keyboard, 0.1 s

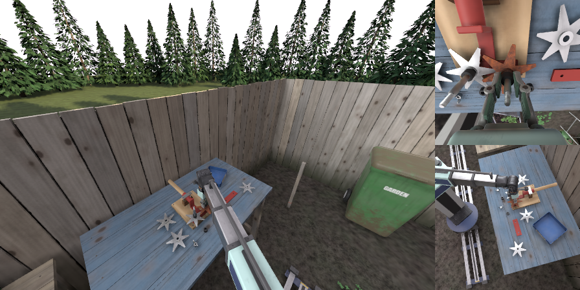R -77 761 619, 0 100 0, 69 0 72, 23. Base. Camera 839, 0 48 88, 100 0 0

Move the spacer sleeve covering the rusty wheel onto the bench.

> r20 x23
